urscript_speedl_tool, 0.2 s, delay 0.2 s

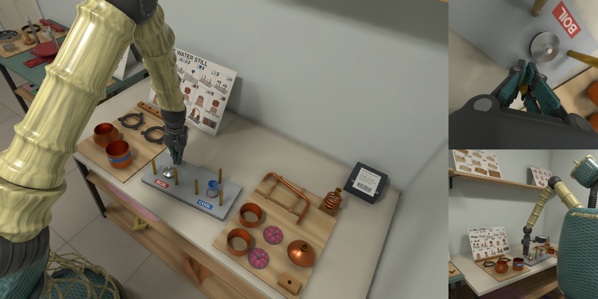R -142 848 761, -1 100 0, -100 -1 5, 5. Base. Camera 913, 4 72 69, 100 -5 0

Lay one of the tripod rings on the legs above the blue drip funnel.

speedl(in_tool([0.000, -0.002, 0.004, 0.00, 0.00, 0.00]), a=5)
rq_move(207)
set_base([0.000, 0.000, 0.00])
